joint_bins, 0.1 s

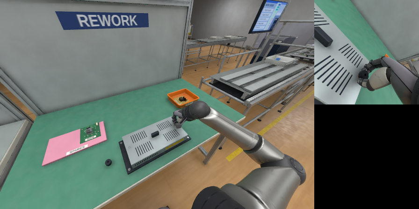R joints 143 104 52 131 -110 -79 35, 404 -313 865, -1 0 -100, 100 -8 -1, 18, tips 13 24 104, 20 55 105, 5 55 104, -9 36 46. Torso joints 623. Base. Camera 125 -42 1307, 68 -36 -63, -47 -88 0

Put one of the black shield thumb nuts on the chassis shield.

125 109 124 127 125 110 179 10 128 128 128 128 128 128 128 128 128 128 128 128 128 128 128 128
